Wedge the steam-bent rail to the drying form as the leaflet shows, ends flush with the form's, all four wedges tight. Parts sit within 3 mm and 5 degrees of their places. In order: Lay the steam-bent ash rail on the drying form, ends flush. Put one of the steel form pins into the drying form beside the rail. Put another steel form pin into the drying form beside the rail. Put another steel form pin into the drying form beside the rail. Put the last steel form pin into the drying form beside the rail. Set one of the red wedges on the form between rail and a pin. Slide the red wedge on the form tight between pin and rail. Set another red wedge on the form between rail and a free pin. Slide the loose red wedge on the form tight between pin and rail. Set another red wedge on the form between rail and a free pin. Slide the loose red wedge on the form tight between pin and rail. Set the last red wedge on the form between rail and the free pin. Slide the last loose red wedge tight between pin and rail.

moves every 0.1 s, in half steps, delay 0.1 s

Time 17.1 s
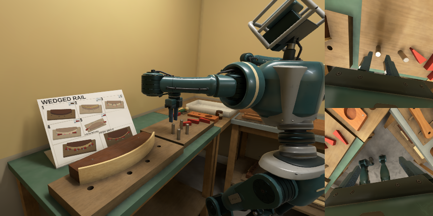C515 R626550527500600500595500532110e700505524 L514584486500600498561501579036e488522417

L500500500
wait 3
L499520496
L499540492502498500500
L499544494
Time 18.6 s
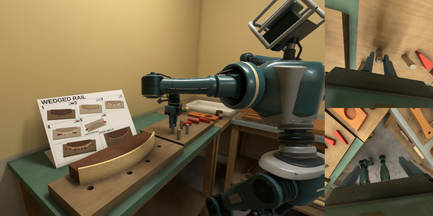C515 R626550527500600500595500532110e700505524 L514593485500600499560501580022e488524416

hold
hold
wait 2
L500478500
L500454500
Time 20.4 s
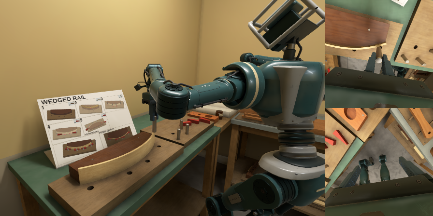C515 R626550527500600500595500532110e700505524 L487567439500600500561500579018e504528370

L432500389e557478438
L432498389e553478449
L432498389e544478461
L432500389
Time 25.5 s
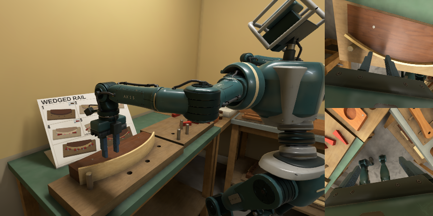C515 R626550527500600500595500532110e700505524 L455580390499600498561502579036e520524353

L572502610e487502510
L572502610e478506518
L572502608502500498500
L572502610
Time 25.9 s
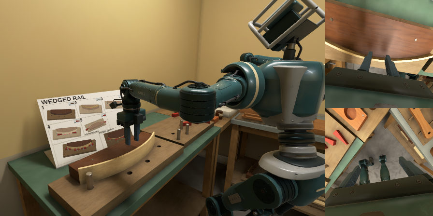C515 R626550527500600500595500532110e700505524 L470580413499600499561502579036e518525355

L572502608500500498500
L572500608e447500553
L572500608e442504570
L570500609
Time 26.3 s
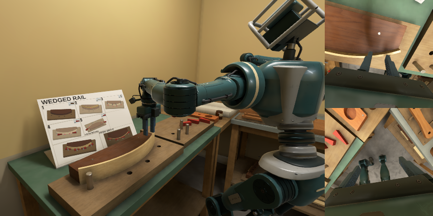C515 R626550527500600500595500532110e700505524 L485581437500600498561501579036e508524364

L570500609
L571502606
L569500607
L570500609
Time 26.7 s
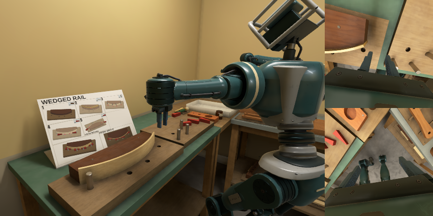C515 R626550527500600500595500532110e700505524 L500581460500600499561501579036e495523383

L572500608
L569500607
Re500502500 L569500605e494492630
L566502601
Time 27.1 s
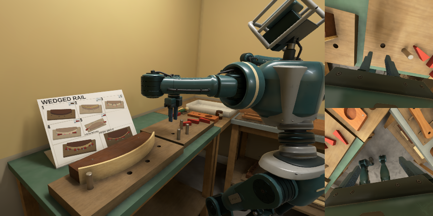C515 R626550527500600500595500532110e700505524 L515581484500600499561501579036e488522411

L556502586
L545504570
L532504550
L519506529
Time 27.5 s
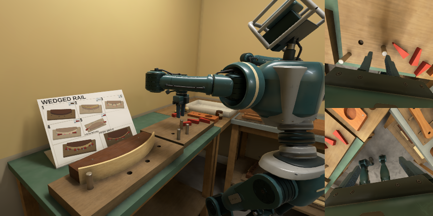C515 R626550527500600500595500532110e700505524 L527582501500600499561501579036e490521435

L508504513
hold
hold
hold
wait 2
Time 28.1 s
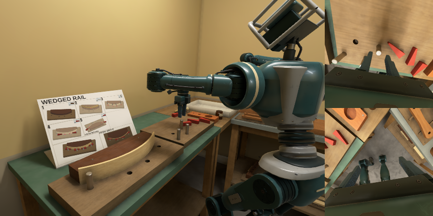C515 R626550527500600500595500532110e700505524 L528583504501600499561500579036e492521439

hold
L498500500
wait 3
L498514500500498500500
L498530500
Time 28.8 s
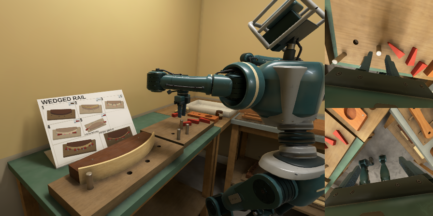C515 R626550527500600500595500532110e700505524 L528583504501600499561500579036e492521439

L498540500
L500540500
L500532500
L500520500
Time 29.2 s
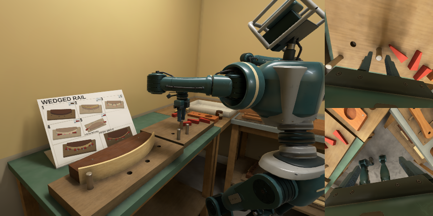C515 R626550527500600500595500532110e700505524 L528590504501600499560500580036e492524439

L500510500
hold
hold
L500500500500500500464
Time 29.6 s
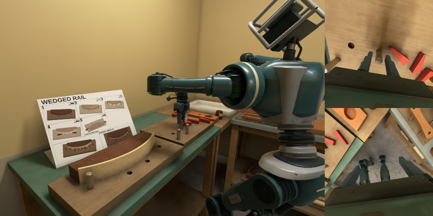C515 R626550527500600500595500532110e700505524 L528593504501600499560500580036e492526440

hold
hold
hold
hold
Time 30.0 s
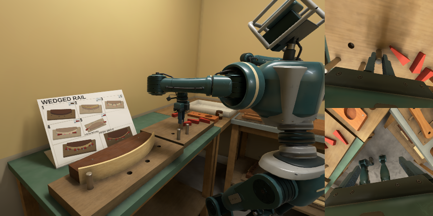C515 R626550527500600500595500532110e700505524 L528593504501600499560500580019e492526440

hold
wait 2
L500476500e500484502
L500450500
L499420496
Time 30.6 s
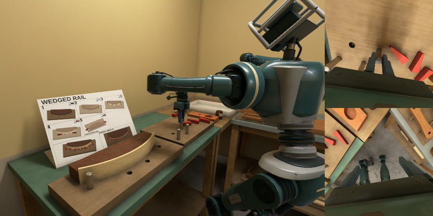C515 R626550527500600500595500532110e700505524 L528592504501600499560500580018e492524440

L494402489500500502500
L479404459
L466422424
L451456396
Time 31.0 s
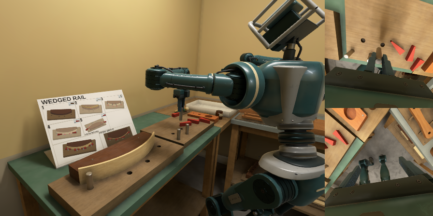C515 R626550527500600500595500532110e700505524 L525571498500600500560501580018e490518434

L445484383
L443498379
L442500377
L442500377
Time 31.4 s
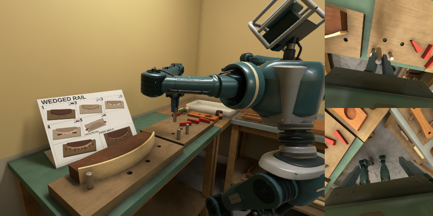C515 R626550527500600500595500532110e700505524 L513567473500600500560500580018e489520407

L442500377e551528362
L442500375e563534371
L445502379e573530381
L445502379e582500390
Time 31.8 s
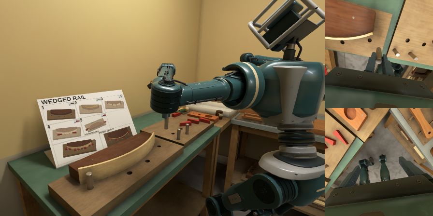C515 R626550527500600500595500532110e700505524 L501566447500600500560500580018e499526377

L442500377e588478401
L440498376e590466413
L440498378e585476432
L441498380e573490450
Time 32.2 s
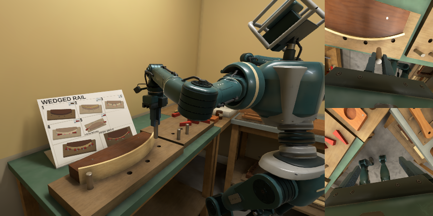C515 R626550527500600500595500532110e700505524 L489566420500600499560501580018e518523355

L441502380e563500462
L442514388e548502472
Re502500500 L446530403e532508485
L455552434
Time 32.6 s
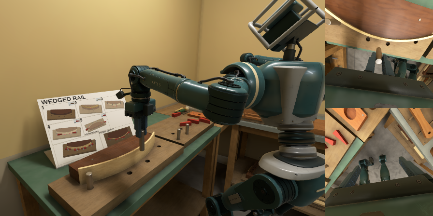C515 R626550527500600500595500532110e700505524 L477568395500600499560501580018e531522346

L466566467
L480556489
L490536498
L494516501
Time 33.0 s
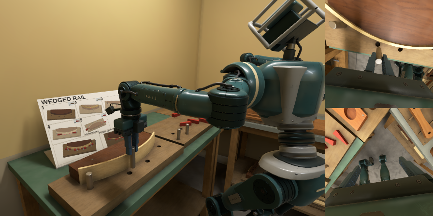C515 R626550527500600500595500532110e700505524 L471580388500600499560501580018e532525346

hold
L500500502
hold
hold
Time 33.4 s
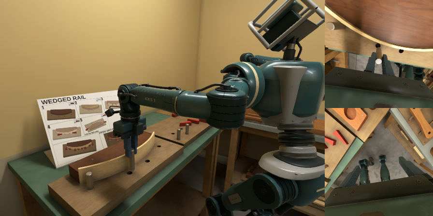C515 R626550527500600500595500532110e700505524 L471581388499600498560502580018e532525346

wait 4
L502498500
hold
hold
hold
L498500500
L494504499
L492506499
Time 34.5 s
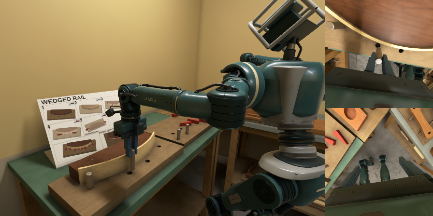C515 R626550527500600500595500532110e700505524 L471581388499600498560502580018e532525346

L492506499502500500500
L494508499
L496510499
L498510500
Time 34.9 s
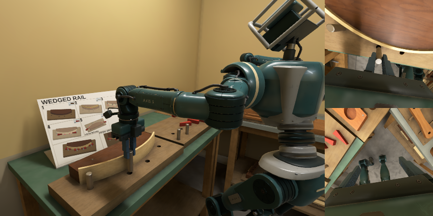C515 R626550527500600500595500532110e700505524 L469583388500600499560501580018e531526347

L500508500
L500508500e502512500
L500510500e502512500
L500512500
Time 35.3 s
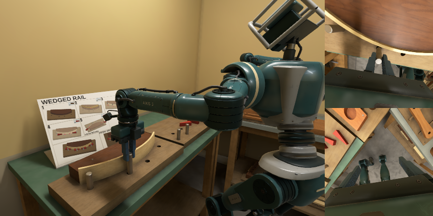C515 R626550527500600500595500532110e700505524 L469585388499600499560501580018e531527347

L500518500
L500500498
hold
hold
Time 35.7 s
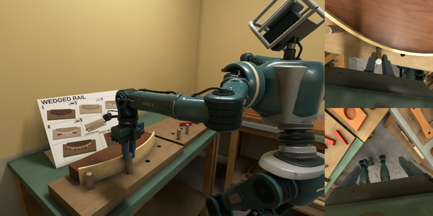C515 R626550527500600500595500532110e700505524 L469585388500600499560501580019e531527347

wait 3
L500500500
L502502500
L500504500
L500506500
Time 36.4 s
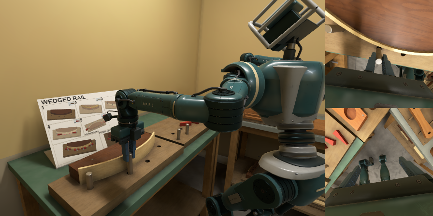C515 R626550527500600500595500532110e700505524 L469585388499600499560501580018e531527347

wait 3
L502506500
L500506498
hold
L498506500
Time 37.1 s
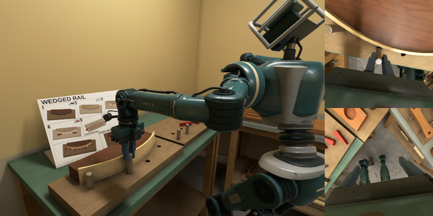C515 R626550527500600500595500532110e700505524 L469585388499600499560501580018e531527347

hold
L498504502
L500506502
L502506502
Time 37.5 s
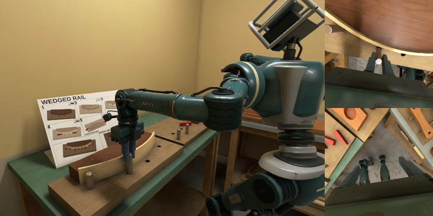C515 R626550527500600500595500532110e700505524 L469585388500600499560501580018e531527347

hold
L504504499
hold
L504506497
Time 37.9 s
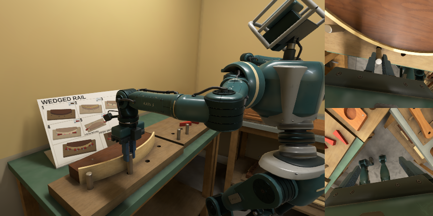C515 R626550527500600500595500532110e700505524 L469585388499600499560501580018e531527347

L501506496
L499506496
hold
L497506494
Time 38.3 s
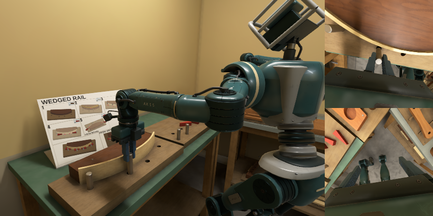C515 R626550527500600500595500532110e700505524 L469585388499600500560500580018e531527347

hold
L495506497
L496506499
L496506501
